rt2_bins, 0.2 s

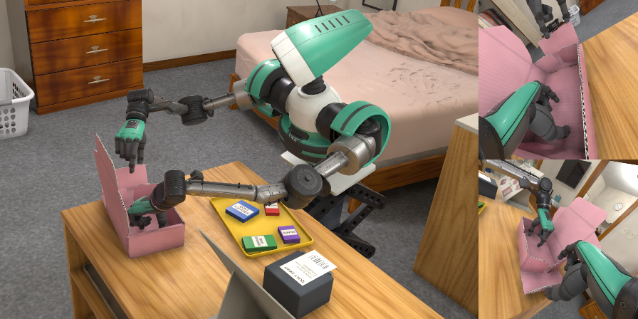R 640 -124 918, 17 32 -93, 63 69 36, 46, tips 15 4 124, 15 87 126, 6 44 74, -10 40 66, -22 39 59. L 694 73 837, -3 -2 -100, -29 96 -1, 37, tips 14 -10 124, 15 -80 125, 6 -43 73, -10 -40 65, -21 -40 58. Base. Camera 1216 1120 1717, -53 -69 -49, -82 57 7

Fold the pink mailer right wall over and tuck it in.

0 135 153 126 117 123 143 155 128 133 128 128 122 128 128 128 128 128 128 128 128 128 128 128 128 128 128 128 128 162 128 128 128 128 128 128 128 128 128 128 128 128 128 128 128 128 128 128
